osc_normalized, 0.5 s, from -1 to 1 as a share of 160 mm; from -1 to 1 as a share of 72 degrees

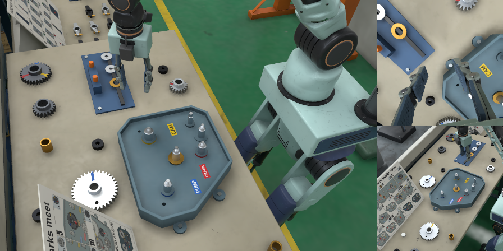R 441 -193 125, -4 -5 -100, -88 47 1, 56. Base. Camera 605 551 828, -27 -60 -75, -94 34 7

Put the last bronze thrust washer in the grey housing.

[0.159, -0.663, -0.115, -0.026, 0.015, 0.000, 0.19, 0.000, 0.000, 0.000]
